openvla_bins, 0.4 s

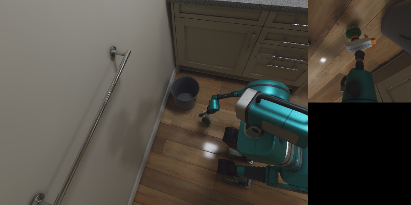R 426 83 1519, 4 30 95, -67 -70 25, 40. Camera 1710, -16 -42 -89

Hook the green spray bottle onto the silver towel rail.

130 134 137 128 128 128 255
